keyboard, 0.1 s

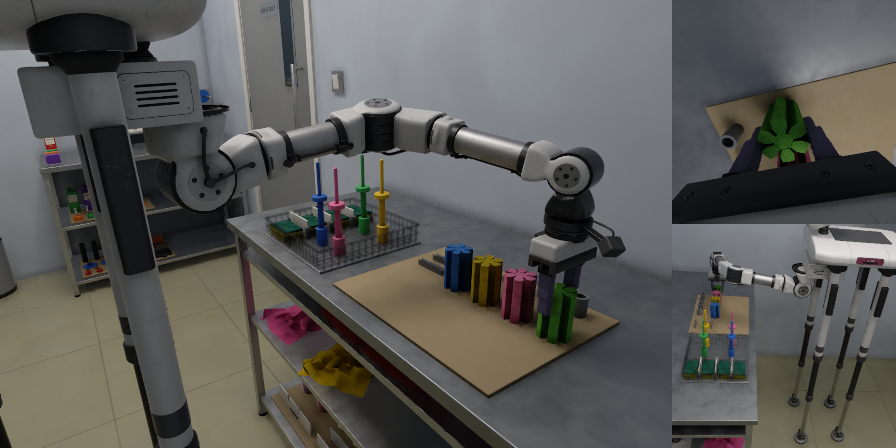R 352 397 680, -1 100 1, -86 0 -52, 53. Base. Camera 471, -2 33 94, 100 5 0

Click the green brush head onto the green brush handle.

> r11 x13
